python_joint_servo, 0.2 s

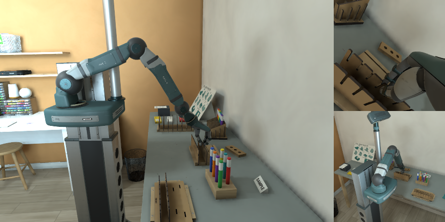R joints -100 59 91 -7 0, -64 621 77, 0 0 -100, -17 99 0, 0, tips 15 40 124, 21 55 126, 4 54 125. Torso joints 748. Base. Camera 971 496 534, -97 -6 -26, -5 100 -2
arm.servo_j([-1.744, 1.029, 1.593, -0.130, 0.006])
arm.gripper.move(0.000)
arm.move_thumb(0.015, 0.040, 0.124)
arm.move_index(0.021, 0.055, 0.126)
arm.move_middle(0.004, 0.054, 0.125)
torso.move(0.748)
base.move(0.000, 0.000, 0.000)

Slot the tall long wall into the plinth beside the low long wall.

arm.servo_j([-1.744, 0.950, 1.632, -0.089, 0.006])
arm.move_thumb(0.016, 0.048, 0.121)
arm.move_index(0.020, 0.048, 0.123)
arm.move_middle(0.004, 0.052, 0.124)
